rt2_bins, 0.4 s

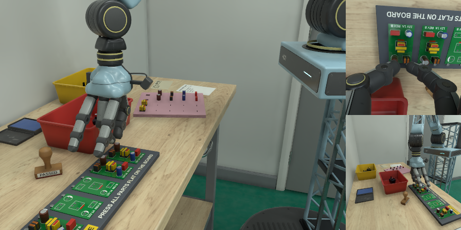R 673 246 79, 1 6 -100, 31 95 6, 9, tips 0 -18 176, 30 120 161, 0 15 178, -30 125 157. Camera 507 962 431, 2 -92 -39, -100 -2 0

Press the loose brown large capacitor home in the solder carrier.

0 128 117 130 127 127 127 255 128 132 128 128 128 128 128 123 128 128 128 128
